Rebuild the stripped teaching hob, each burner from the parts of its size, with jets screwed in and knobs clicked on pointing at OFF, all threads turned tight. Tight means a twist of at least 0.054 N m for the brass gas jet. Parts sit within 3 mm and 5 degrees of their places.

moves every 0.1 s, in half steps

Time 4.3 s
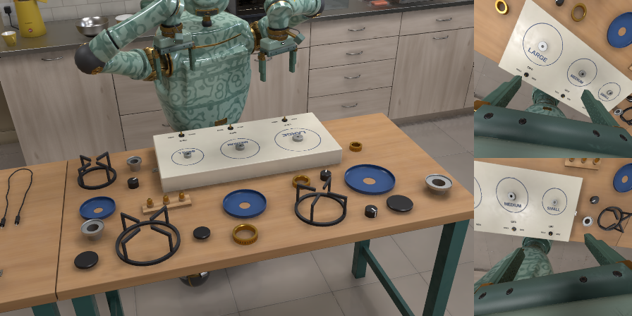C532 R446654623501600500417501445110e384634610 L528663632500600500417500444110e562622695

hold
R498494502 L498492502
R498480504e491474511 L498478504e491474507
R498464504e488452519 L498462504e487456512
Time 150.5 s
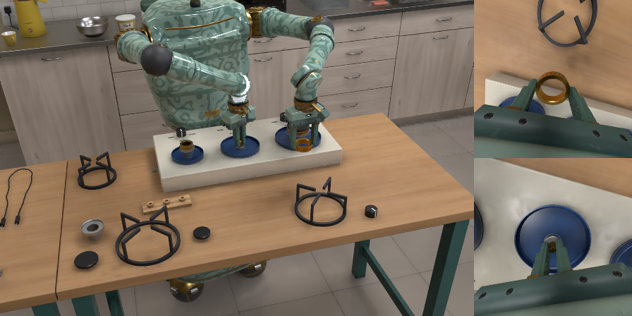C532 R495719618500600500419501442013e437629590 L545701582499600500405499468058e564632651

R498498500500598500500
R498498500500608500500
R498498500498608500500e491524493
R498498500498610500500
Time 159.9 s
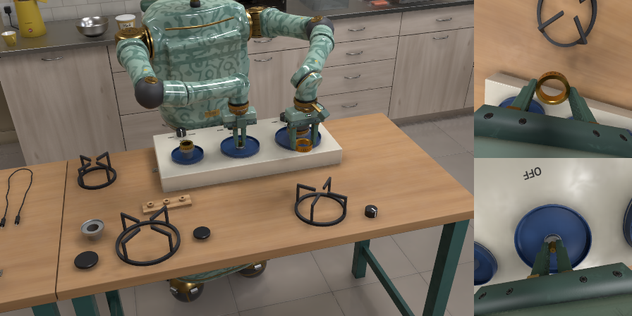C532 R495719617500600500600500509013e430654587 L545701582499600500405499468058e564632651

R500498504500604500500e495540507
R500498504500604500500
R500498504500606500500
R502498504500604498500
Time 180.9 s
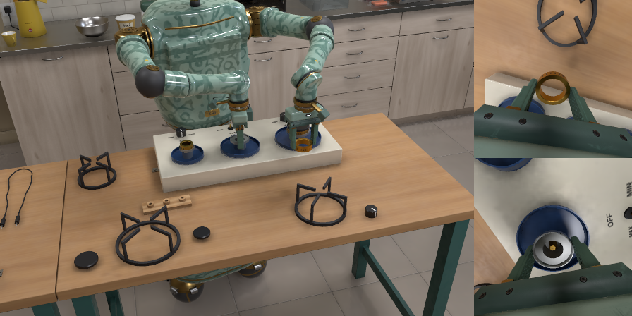C532 R495717617500600500493500600065e432644587 L545701582499600500405499468058e563632651

R498502500500500500513
hold
hold
hold
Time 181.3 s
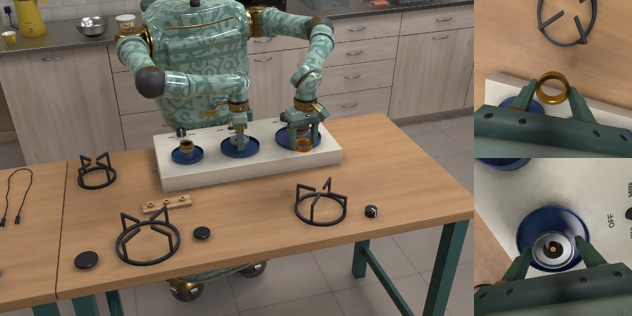C532 R495718617500600500493500600078e432645587 L545701582499600500405499468058e563632651

R500496500
R500484500
R500470502
R498454502
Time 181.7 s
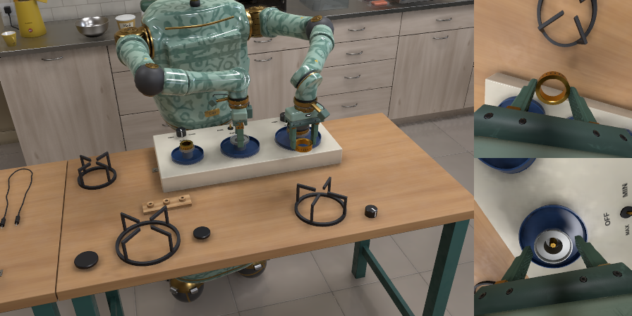C532 R495713617500600500493500600078e432643587 L545701582499600500405499468058e563632651

R498446502
R498448500
R500458500
R500476502
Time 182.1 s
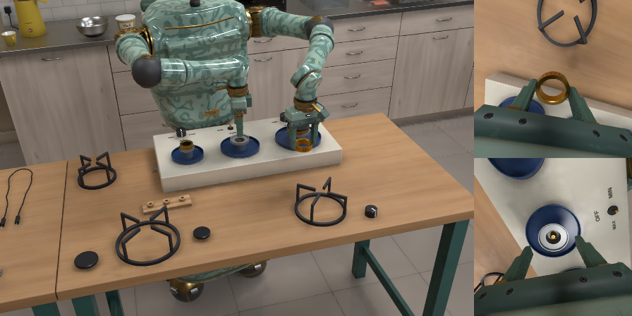C532 R495703617500600500493500600078e431636586 L545701582499600500405499468058e563632651

hold
hold
hold
B499498504
B497493515
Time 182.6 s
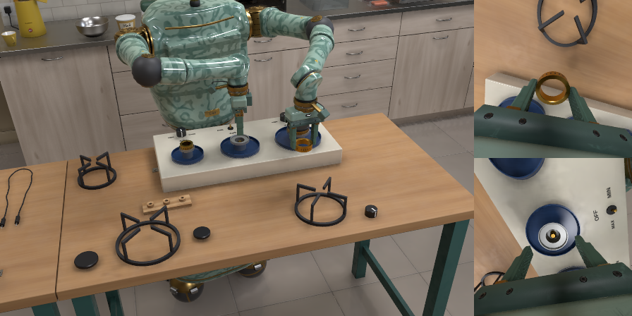C532 R495703617500600500492500600078e431635586 L545701583499600500405499467058e563632651

B494486531
B492479547
B490473558
B488469566
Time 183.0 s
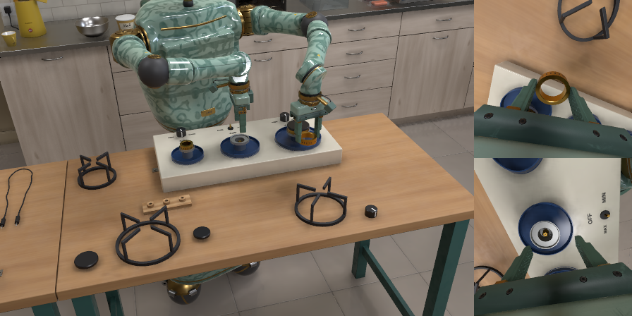C532 R496703623500600500480500598078e436635584 L550701595499600500410499456058e560632665

B488468569
B488469568
B489472561
B491476553
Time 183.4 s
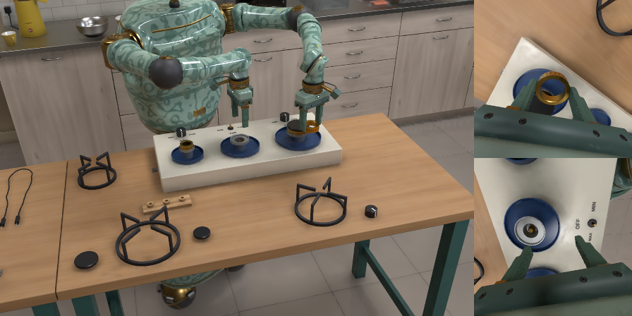C532 R496703631500600500460500592078e446635581 L555701614499600500421499439058e550632685

B493482539
B496489523
hold
hold
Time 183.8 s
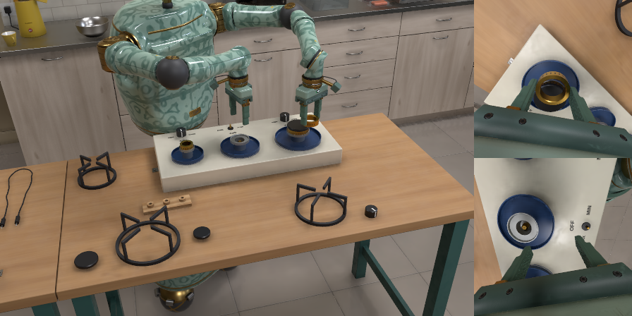C532 R496703634500600500453500588078e449635580 L555701622500600500426499433058e545632692

hold
hold
hold
R484500482
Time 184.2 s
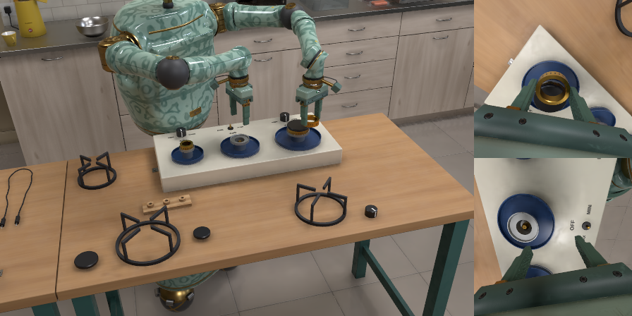C532 R496703634500600500453500589078e449635580 L555701622499600500426499433058e545632692

R467500461
R451498439500498500500
R439498424 L494498501
R432498417 L478498498
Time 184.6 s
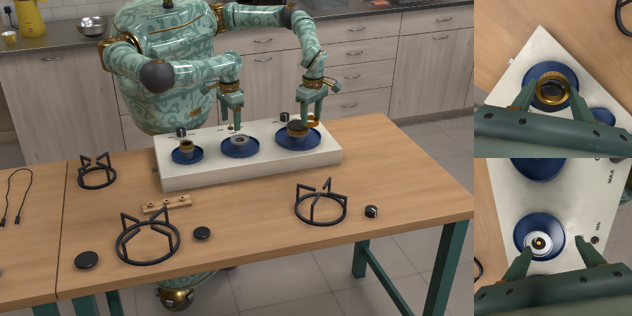C532 R486703622501600500453500588078e437634571 L555701622499600500426499433058e545632692

R430498415500498500503 L457498497
R430500415 L433498495
R430500413500498502500 L415496494
R430498413 L405496493
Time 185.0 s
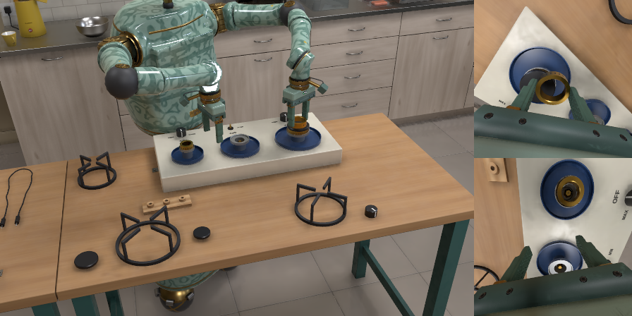C532 R472703604501600501451500587081e414633562 L542701621500600500426500433058e544629691

R432498415 L403498493
R432500415498498502500 L403498493
R432500415 L401500493
R432498415498498500500 L403502493
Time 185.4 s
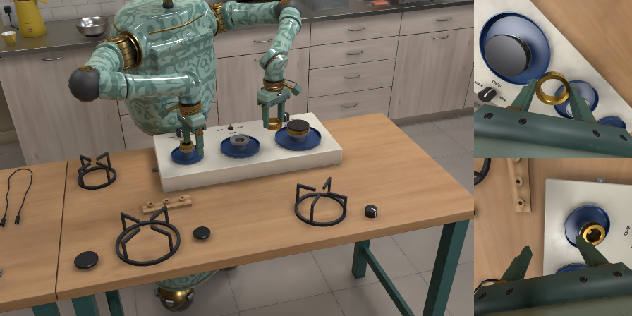C532 R457703585500600500450500587081e391633560 L521701619500600500426500433058e541626686

R430498413 L403504493
R432500413500498500500 L405512493
R432500413 L413520494
R432500413 L435526497
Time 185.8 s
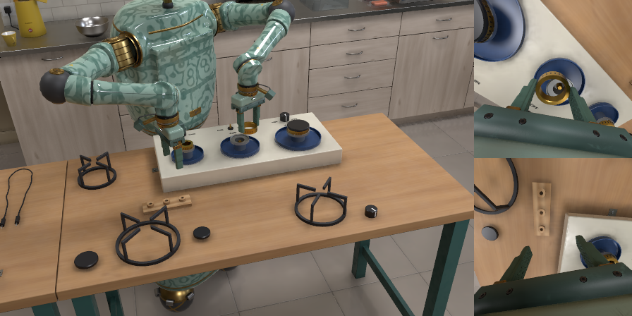C532 R442703567501600501449500586081e370635564 L501704617500600500426500433058e534625677

R432498413498498502500 L460528499
R434498413 L480520500
R432498413
R432498413500498502500
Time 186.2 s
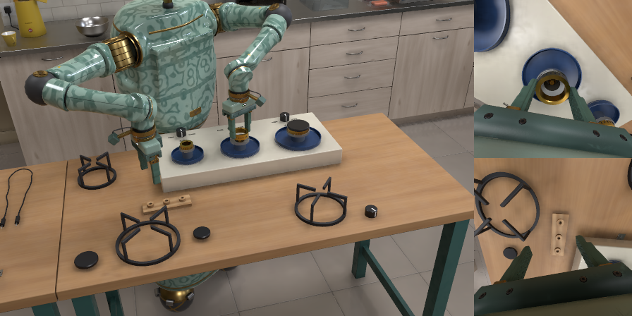C532 R427703548501600500448500586081e358639569 L496708617500600500426499433058e532627674

R434498413 L500498502502500500500
R434498413498498500500
R432498411 L500498500500500500500
R432500413
